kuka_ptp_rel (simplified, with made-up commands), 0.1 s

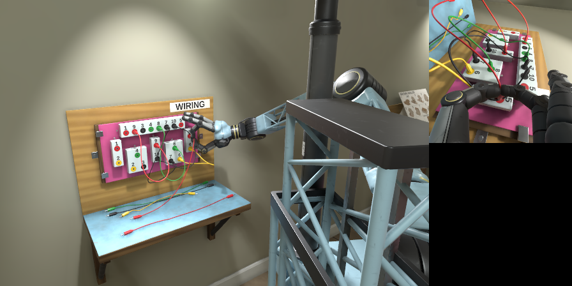R joints -73 57 46 79 -118 -50 54, -343 814 1001, -98 11 -14, -15 -8 99, 0, tips 0 -11 156, 30 103 173, 0 8 158, -30 101 173. Torso joints 336. Base. Camera -343 -390 1342, 8 95 -29, 100 -9 -1

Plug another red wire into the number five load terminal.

; hold
